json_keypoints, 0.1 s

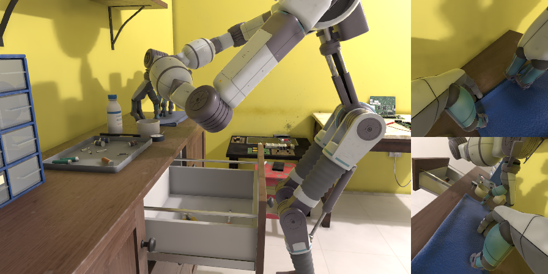R 662 -222 249, 0 3 -100, 18 98 3, 58, tips 21 20 153, 30 98 154, 5 98 154. L 689 -48 254, -26 3 -97, -96 10 26, 44, tips 21 -26 153, 30 -90 155, 6 -90 155. Camera 234 1221 520, 16 -95 -26, -99 -16 -1
{"right": {"points": [662.2, -225.6, 369.4, 655.4, -260.0, 248.2, 669.2, -183.3, 250.7], "thumb": [21.4, 20.0, 153.0], "index": [29.8, 98.3, 154.0], "middle": [5.5, 98.4, 154.4]}, "left": {"points": [720.4, -51.2, 369.9, 658.7, -44.9, 262.3, 720.0, -51.1, 245.7], "thumb": [21.2, -25.9, 153.2], "index": [29.7, -90.2, 155.1], "middle": [5.5, -90.1, 154.8]}}

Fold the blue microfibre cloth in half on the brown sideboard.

{"right": {"points": [662.6, -228.7, 366.4, 654.7, -264.1, 245.1, 669.1, -184.2, 248.0], "thumb": [21.4, 16.9, 153.1], "index": [29.7, 98.2, 153.8], "middle": [5.4, 98.5, 154.3]}, "left": {"points": [721.0, -51.4, 365.3, 657.2, -44.5, 258.6, 720.4, -50.9, 240.8], "thumb": [21.4, -26.3, 153.2], "index": [29.8, -93.5, 155.7], "middle": [5.4, -90.7, 155.2]}}
